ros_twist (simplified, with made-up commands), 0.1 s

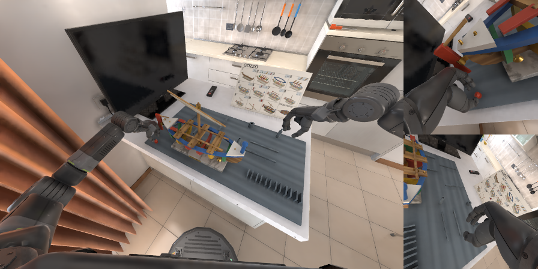R 453 -324 1113, 0 0 -100, 95 31 0, 23, tips 15 28 124, 23 66 125, 6 67 126, -10 40 66, -22 39 59. L 547 285 941, 0 -1 -100, -98 21 0, 25, tips 15 -27 124, 24 -67 126, 7 -67 125, -10 -40 66, -21 -39 59. Base. Head 3 47. Camera 71 3 1486, 68 3 -73, 5 -100 0

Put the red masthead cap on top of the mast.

right_twist: {linear: {x: -0.001, y: 0.010, z: 0.000}, angular: {x: 0.00, y: 0.00, z: 0.00}}
right_gripper: {position: 0.024}
right_thumb: {thumb_x: 0.000, thumb_y: 0.000, thumb_z: 0.000}
right_index: {index_x: 0.000, index_y: 0.000, index_z: 0.000}
right_middle: {middle_x: 0.000, middle_y: 0.000, middle_z: 0.000}
right_ring: {ring_x: 0.000, ring_y: 0.000, ring_z: 0.000}
right_little: {little_x: 0.000, little_y: 0.000, little_z: 0.000}
left_twist: {linear: {x: 0.000, y: 0.000, z: 0.000}, angular: {x: 0.00, y: 0.00, z: 0.00}}
left_gripper: {position: 0.026}
left_thumb: {thumb_x: 0.000, thumb_y: 0.000, thumb_z: 0.000}
left_index: {index_x: 0.000, index_y: 0.000, index_z: 0.000}
left_middle: {middle_x: 0.000, middle_y: 0.000, middle_z: 0.000}
left_ring: {ring_x: 0.000, ring_y: 0.000, ring_z: 0.000}
left_little: {little_x: 0.000, little_y: 0.000, little_z: 0.000}
cmd_vel: {linear: {x: 0.000, y: 0.000}, angular: {z: 0.00}}
head: {pan: 0.00, tilt: 0.00}
